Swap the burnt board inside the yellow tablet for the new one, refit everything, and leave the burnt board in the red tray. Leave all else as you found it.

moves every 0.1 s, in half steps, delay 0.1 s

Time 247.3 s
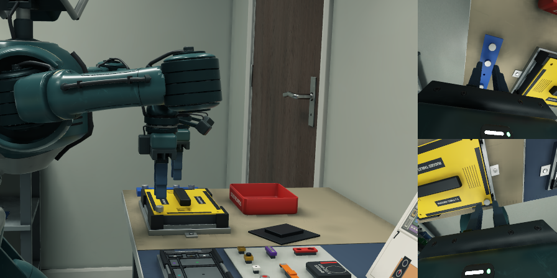C508 R478575554500600500519500402024e495513481 L481585638500600500520500402023e430523693

L502522498
L502518500
L500512500
hold
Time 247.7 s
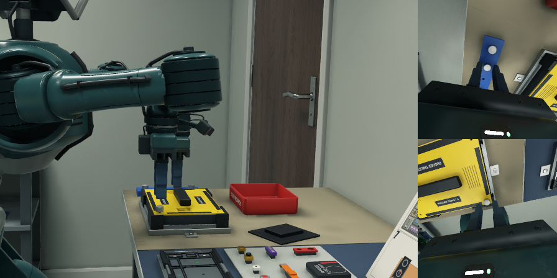C508 R478575554500600500519500402024e495513481 L481589637500600500520500402023e430524693

hold
hold
L500500500500500500485
hold
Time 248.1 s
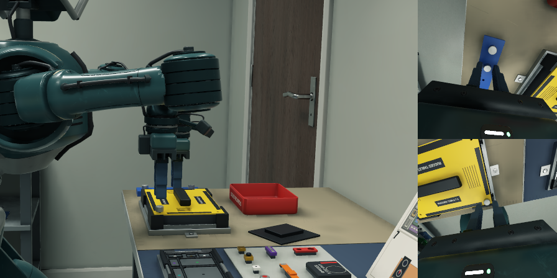C508 R478575554500600500519500402024e495513481 L481590637500600500520500402023e430525693

hold
hold
L500488500
L500470500500502500500
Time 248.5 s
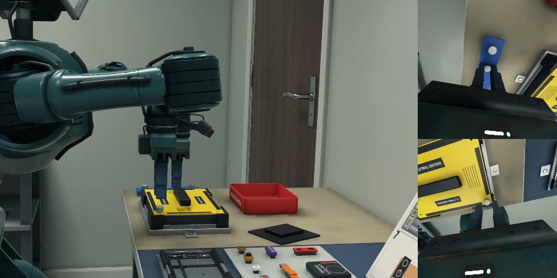C508 R478575554500600500519500402024e495513481 L481590637500600500520500402014e430525693

L504446494500504500500e504472496
Re498494500 L507428486500508500500e515466493
L519428465502510500500
L533446436500512500500
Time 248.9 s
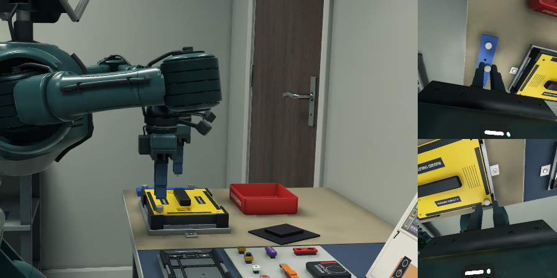C508 R478575554500600500519500402024e494513481 L482578635500600500516500401014e431520692

L546470415500514500500
L551486405500514500500
L549498409500512500500
L542504419500510500500e569494439
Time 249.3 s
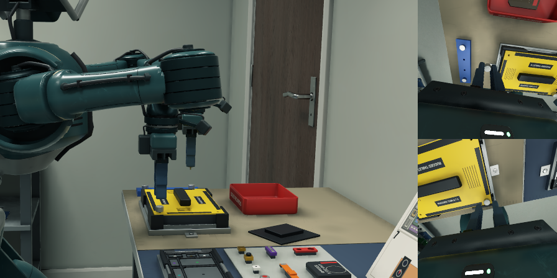C508 R478575554500600500519500402024e494513481 L492572618500600501507501400014e447516682

L530512442498508498500e545500455
L516522469e522504478
L507524490500502500500e509510493
hold
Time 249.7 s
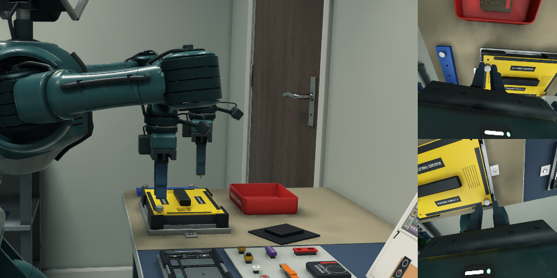C508 R478575554500600500519500402024e494513481 L497576607500600500502500400014e458516673

hold
R500500500
hold
R500506500 L500506500
R500518500 L500518500
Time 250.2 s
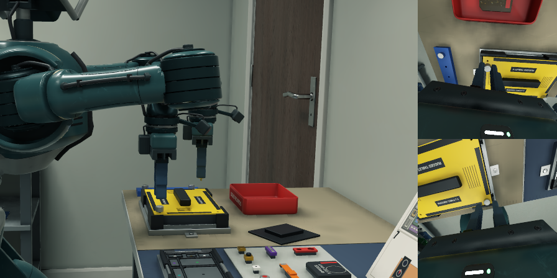C508 R478575554500600500519500402024e494513481 L497576607500600501502501400014e459517672

R498526502 L500524502498500500500
R498526502 L500518502
R500520502 L500512500
R500514500 L500510498
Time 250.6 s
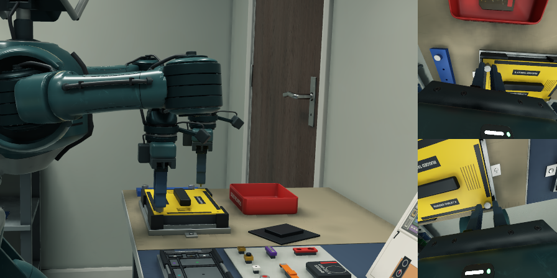C508 R478580554500600500519500402024e495515482 L497580608500600500502500400014e458519673

R500508500 L500510500
R500504500 L500510500
L500508500
hold
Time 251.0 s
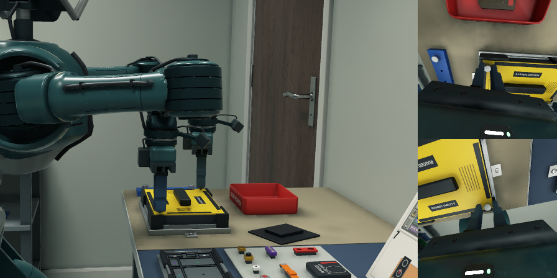C508 R478581554500600500519500402024e495516482 L497582607500600500502500400014e458520673

hold
hold
L500500500500500500510
L500500500500500500509
hold
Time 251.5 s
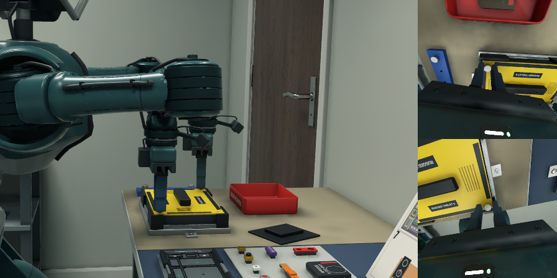C508 R478581554500600500519500402024e495516482 L497583607500600500502500400021e459520673

hold
R500500500500488500500 L500500500500478500500
R500500500500464500500 L500500500500436498500
R500500500500448500500 L500500500500406498500e500496500
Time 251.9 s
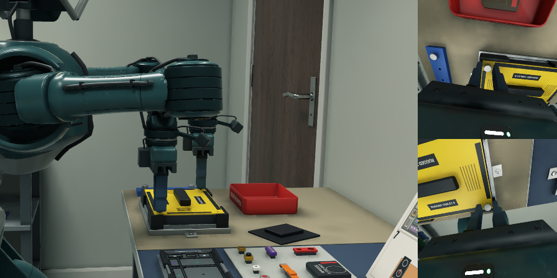C508 R478581554500600500525500403024e495516482 L497583607500600500513500401023e459520673

R500500498500442500500 L500500500500396500500
R500500498500454500485 L500500500500418500485
R500502500500478500500 L500502500500458500500
R500500502500494500500
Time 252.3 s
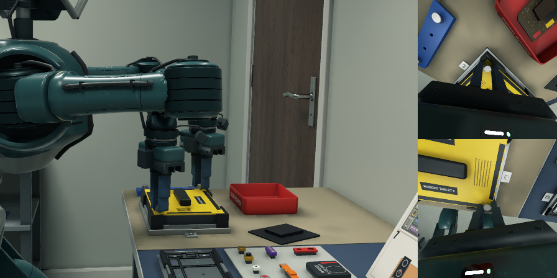C508 R478581554500600500557500418016e495517482 L497583607500600500569500428016e459520672

hold
R500500500500526500500 L500500500500526500500
R500500500500572500500 L500500500500570500500e498496502
R500500500500606500500e498492502 L500500500500606500500
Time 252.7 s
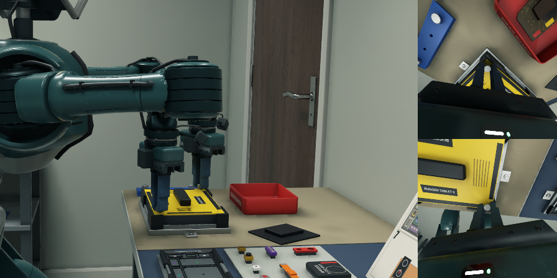C508 R478581554500600500547500412014e495517482 L497583607500600500561500420014e459521673

R500500500500618500500 L500500500500618502500
R500500500500620500500 L500500502502620502500
R500500500500620498500 L500500502502620502500e502500498
R500500500498620500500 L500500502502620500500
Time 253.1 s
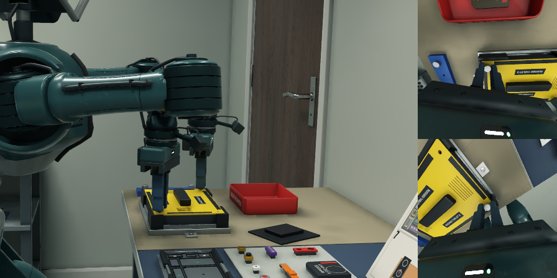C508 R478581554500600500465500406014e495516482 L497583607500600499481499402014e458521673

R500500500500620500500 L500500500502618500500
R500500500500620500500 L500500500502618500500e500498500
R500500500500618500500 L500500500502620500500
R500500500498618500500e500492504 L500500500502620500500
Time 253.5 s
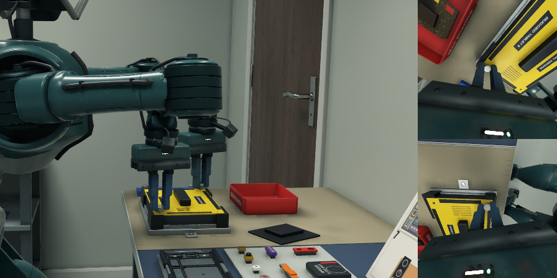C508 R478581554500600500406500465014e495516482 L497583607500600499414500450014e458521673

R500500500498620500500 L500500502502620502500
R500500500500620498500 L500500502502620502500e500494500
R500500500500620498500 L500500500500620500500
R500500500500620500500 L502500500500620500500
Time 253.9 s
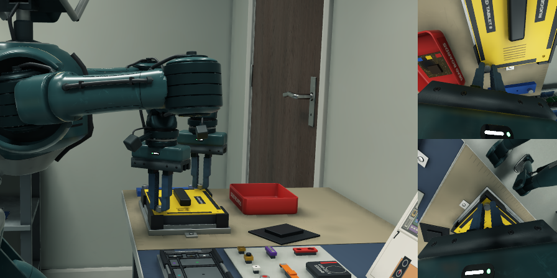C508 R478581554500600500412500548014e495515482 L497583607500600500406500533014e459521673

R498500500500620500500e500494502 L502500500500620502500
R498500500500620500500 L500500500502618502500
R500500500500618500500 L500500500502618500500
R500500500498618500500 L500500500502620500500e500496500
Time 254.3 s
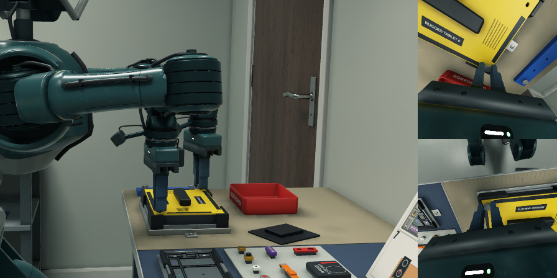C508 R478581554500600500479500598014e495514482 L497583607500600500463500593014e459521673

R500500500498620500500 L500500500500620502500
R500500500500620500500e500494502 L500500500502620502500
R500500500500620500500 L500500500502620502500
R500500500500594500510 L500500500502594500510
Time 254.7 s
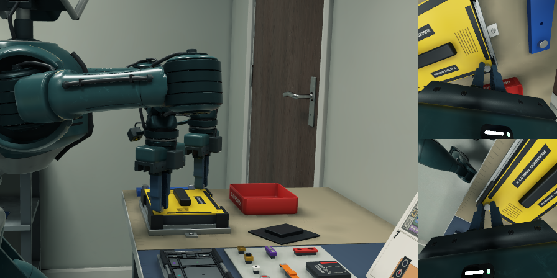C508 R478582554500600500561500580014e495514482 L497583607500600500547500588014e458521673

R500500500500548500509 L500500500500548500509
hold
hold
R500500500500474500500 L500500500500474500500
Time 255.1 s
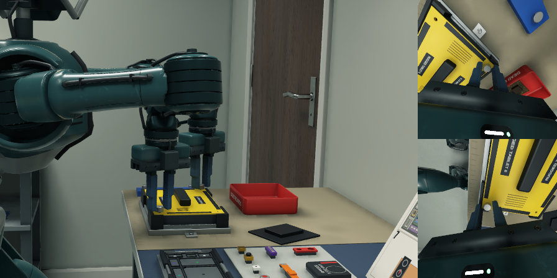C508 R478582554500600500583500556023e495514482 L497583607500600500572500569023e458522673

R500500500500428500500e500498502 L500500500500426500500
R500500500500392500500 L500500500500392500500e502494496
R500500500500380500500 L500500500500380498500
R500500500500378500500 L500500500500378498500
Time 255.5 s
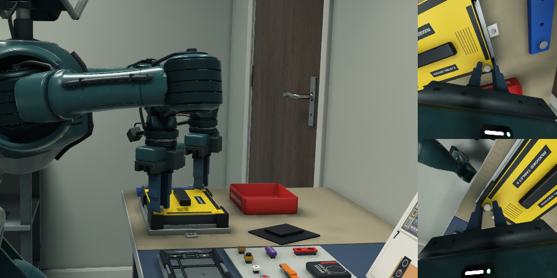C508 R478582554500600500541500591023e495514482 L497583607500600500526500597023e459522673

R500500500500378500500e500498500 L500498500500378498500
R500500500500378500500 L500500500500378500500
R500500500500378500500 L500500500500378500500e500494500
R500500500500378500500 L500500500500378498500
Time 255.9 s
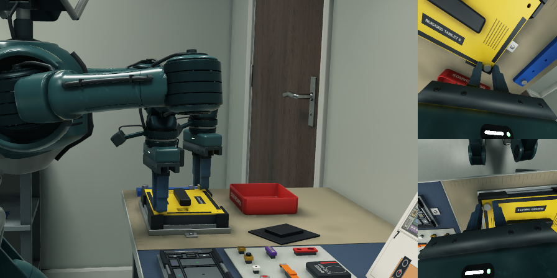C508 R478581554500600500456500590023e495514482 L497583607500600500442500581023e459522673

R500500498500378500500 L500500500500380498500
R500500498500378502500 L500500500500380498500e500498500
R500500500500378502500 L500500500500378500500
R500500502500378500500e500494502 L500500500498378498500
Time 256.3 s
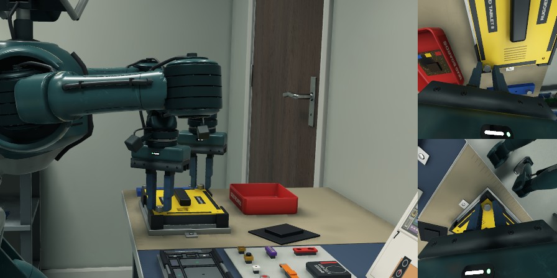C508 R478582554500600500403500524023e495516482 L497583607500600500400500508023e459521673

R500500502500380500500 L500500500498378498500e498496502
R500500500500378500500 L500500502500378498500
R500500498500378500500 L500498500500378500500
R500502498500378500500 L500502500500378500500
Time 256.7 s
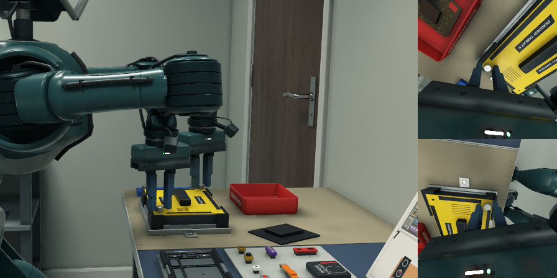C508 R478582554500600500419500441023e495515482 L497583608500600500430500429023e458520673

R500500500500378502500 L500500500500378498500e500496500
R500498502500380502500 L500500500500378498500
R500498500500380500500 L500500500498378498500
R500500500500378500500e500500500 L500500500498380500500e500496500
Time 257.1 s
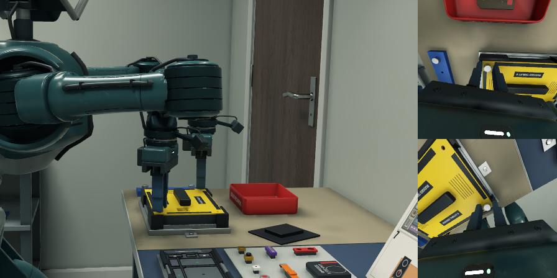C508 R478581554500600500493500400023e495516482 L497583607500600500510500401023e459520672

R500502500500378500500 L500500500500380500500
R500500500500378500500 L500498498500378498500
R500500500500378502500 L500500500500378498500
R500500500500378502500e500498500 L500500500500378498500e498496502
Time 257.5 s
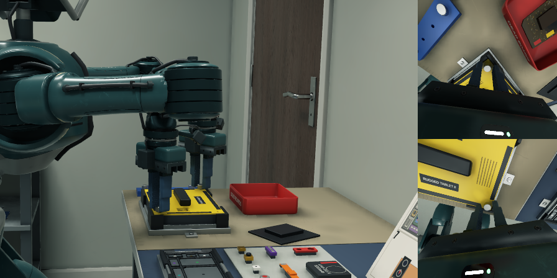C508 R478581554500600500573500431023e495517482 L497583607500600500583500444023e459520672

R500500500500378500500 L500502500500378498500
R500500500500404500485 L500500500498404498485
R500500500500452500500 L500500500498452500500
L500500500500486500500
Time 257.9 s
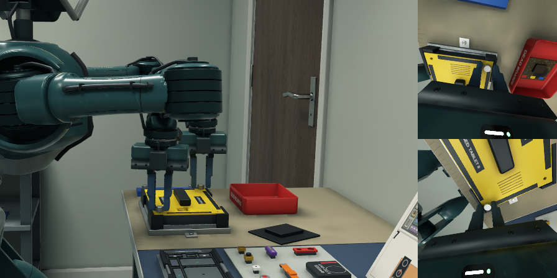C508 R478582554500600500600500499016e495517482 L497583607500600500599500515018e459520672

hold
R500500500500500500500
hold
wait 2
R500500500500548500500 L500500500500550500500e500498500
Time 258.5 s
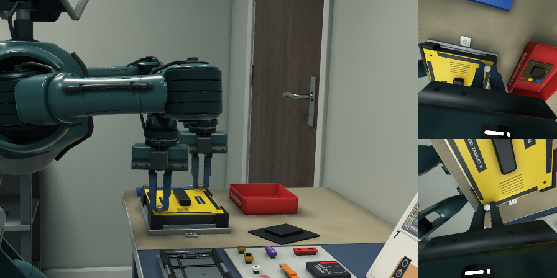C508 R478582554500600500600500501014e495517482 L497583607500600500599500517014e459520672

R500500500500598500500 L500500500500598502500
R500500500500620500500 L500500500500620502500e500500500
R500500500500620500500e498492502 L500500500500620502500
R502500500500622498500 L500500500500622502500e500500500
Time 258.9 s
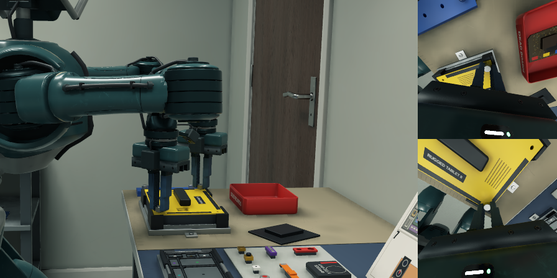C508 R478582554500600500580500439014e495517482 L497583607500600500588500453014e459520673

R502500500498622498500 L500500500500622502500
R500500500500622500500 L500500500502622502500
R500500500500622500500 L498500500502620502500e500498500
R500500500500622500500 L498500500502622502500
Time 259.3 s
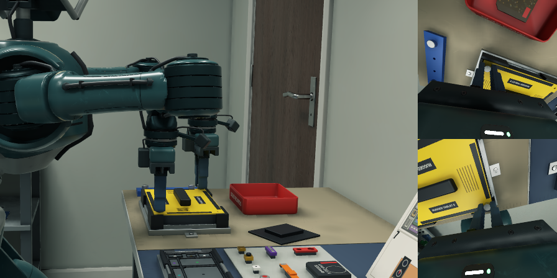C508 R478582554500600500504500400014e495516482 L497583607500600499520499402014e458521673

R500500500498622500500 L498500500502622502500
R500500500498622500500e502494502 L500500500502622502500e502498496
R500500500498622498500 L500500500502622500500
R500500500498622498500 L500500500502622500500
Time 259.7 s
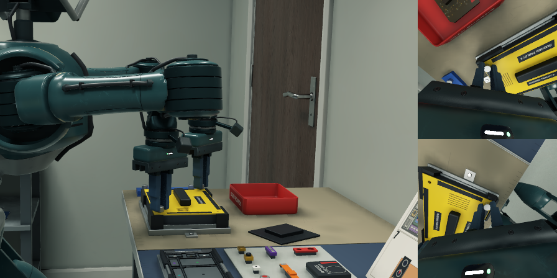C508 R478582554500600500426500433014e495516482 L497583607500600500438500422014e459521673

R500500500500620500500e500496500 L500500502502622500500
R500500498500620500500 L500500502502622500500
R500500498500622500500 L500500502500620502500
R500500498500622500500e498496500 L500500502502620502500e500498498
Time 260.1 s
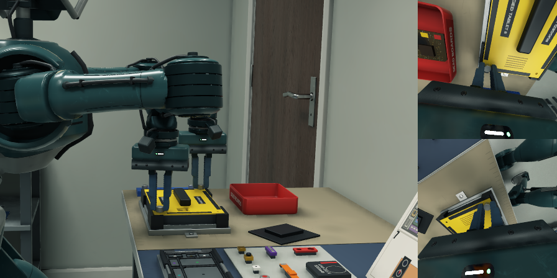C508 R478582554500600500401500513014e495515482 L497583607500600500400500498014e459521673

R500500498500622500500 L500500502502622500500
R498500498498622500500 L502500502502622500500
R498500498498622500500 L502500502500622502500e500500500
R498500498500622500500 L502500502502622502500
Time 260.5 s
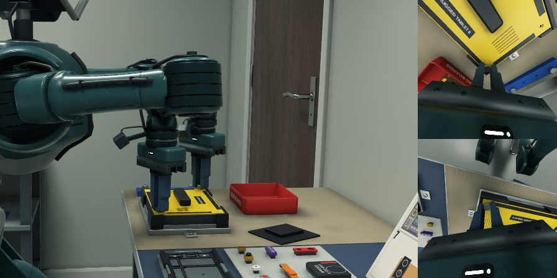C508 R478582554500600500447500585014e495515482 L497583607500600500434500575014e458522673

R500500498498622500500e500492502 L502500502502620500500
R500500498498622500500 L502500500502622500500
R500500500498622500500 L502500500502622500500e500496500
R500500500498622500500 L500500500502622502500
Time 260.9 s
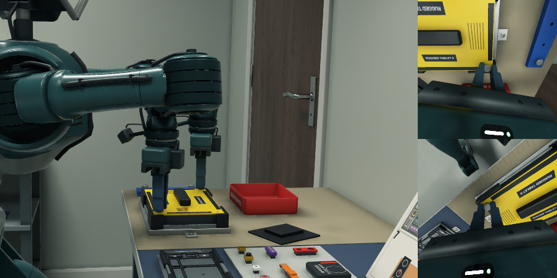C508 R478582554500600500531500595014e495514482 L497583607500600500515500599014e458522673

R500500500500614500510e500496502 L500500500502614500510
R500500500500572500509 L500500500500574500509
R500500500498528500500
hold
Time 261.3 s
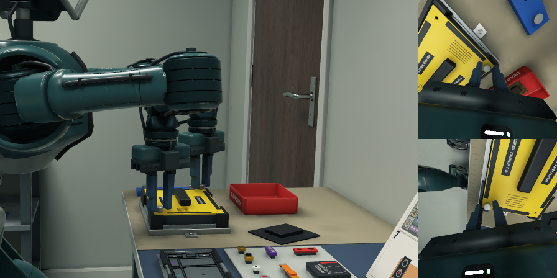C508 R478582554500600500582500557023e495514482 L497583607500600500572500569023e458521673

R500500500500492500500 L500500500500492500500
R498500500500452500500 L500500500500452500500
R498500500500406500500 L500500500500406500500
R500500500500382500500e500500500 L500500500500382500500e500496496
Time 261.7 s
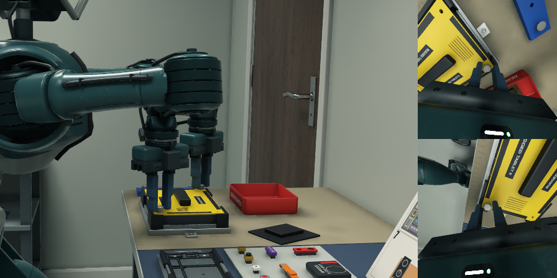C508 R478582554500600500568500573023e495514482 L497583607500600500555500584023e458522673

R500500500500378502500 L500500500500380498500
R500500500500378502500 L500500500500380498500
R500500500500380500500 L500500500500378498500e500498500
R500500500500380500500 L500500500500378500500
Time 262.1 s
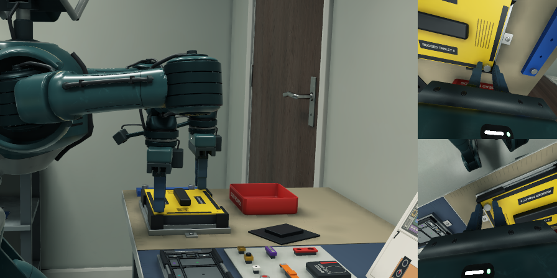C508 R478582554500600500487500599023e495515482 L497583608500600500472500596023e458522673

R500500500500378500500e500498500 L500500500500378500500
R500500500500378502500 L500500500500378498500
R500500500500378502500 L500500500500378498500e500494500
R500500500500378502500 L500500500500378498500
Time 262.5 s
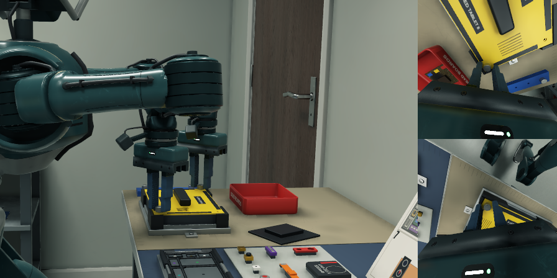C508 R478582554500600500416500554023e495515482 L497583607500600500408500540023e459522673

R500500500502378500500 L500500500500378500500
R500500500502378500500 L500500500498380500500e498498502
R500500500500378500500e500502500 L500500500498380498500
R502500500500380500500 L500500500500378498500
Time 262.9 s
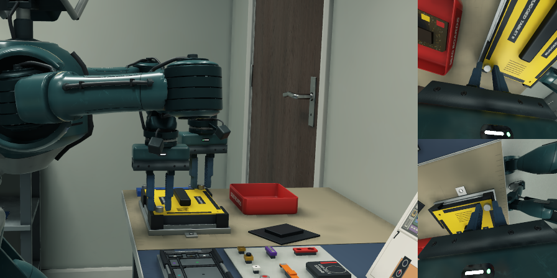C508 R478582554500600500405500470023e495516482 L497583608500600500411500455023e459521673

R502498500500380500500 L500500498500378500500
R500500500500378502500e500498500 L500502500500378500500
R500500500500378502500 L500500500500378498500
R500500500500378500500 L500498500500378498500e500496500
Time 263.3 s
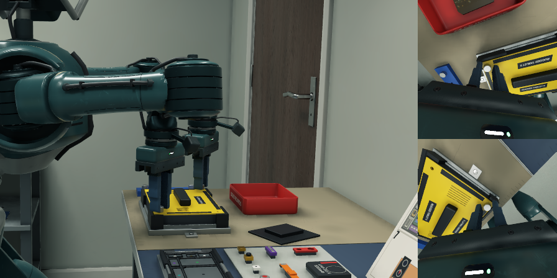C508 R478582554500600500462500408023e495516482 L497583607500600500477500403023e459521672

R500500500500378500500 L500500500500378498500
R500500500500378500500 L500500500500378498500
R500500500500378500500 L500500500498378498500e498498502
R500500500500378500500e500500500 L500500500498378498500
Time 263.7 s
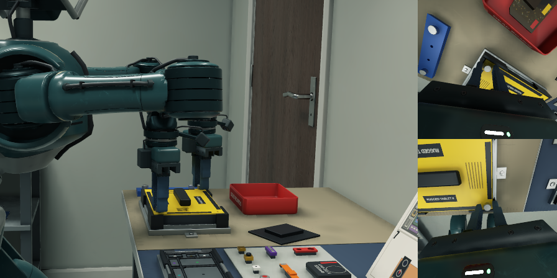C508 R478582554500600500546500411023e495517482 L497583607500600500561500420023e459521672

R500500500500378502500 L500500500498378500500
R500500500500378502500 L500500500500378500500
R500502498500386500485 L500500500500386500485
R500500500500428500500 L500500500500428498500
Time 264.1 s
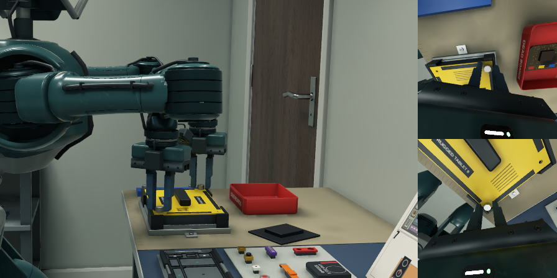C508 R478582554500600500598500479023e495517482 L497583607500600500600500495023e459520672

R500500500500472500500 L500500500500472498500
hold
hold
hold
R500500500500550500500e500492502 L500500500500550500500e498494498
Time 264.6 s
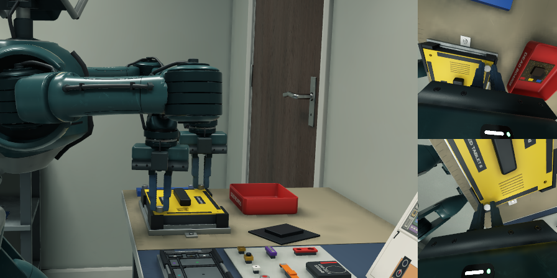C508 R478582554500600500600500501014e495518482 L497583607500600500599500517014e459521673

R500500500500598500500 L500500500500598502500
R500500500500620500500 L500500500500620502500
R500500500500620500500 L500500500500620502500e500500500
R500500500500622498500 L500500500500622502500
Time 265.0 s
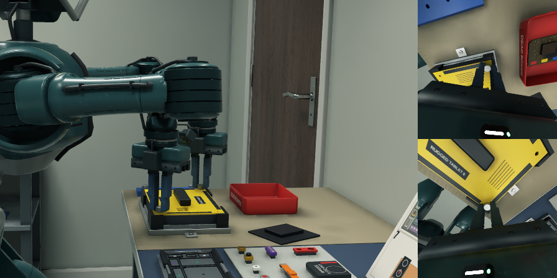C508 R478582554500600500585500448014e495517482 L497583607500600500593500463014e459520673

R500500500500622498500e500492504 L500500500502622502500
R500500500500622500500 L500500500502622502500
R500500500500622500500 L500500500502622502500e502500498
R500500500498622500500 L500500500502622502500
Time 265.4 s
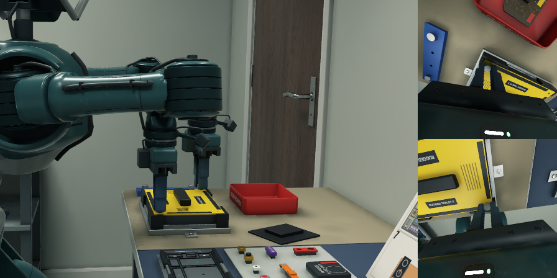C508 R478582554500600500515500401014e495516482 L497583607500600500531500405014e459521673

R500500500498622500500 L500500500502622502500
R500500500500622500500e500496502 L500500500502622502500e498498500
R500500498500620500500 L500500500502620500500
R500500498498620500500 L500500500500620500500
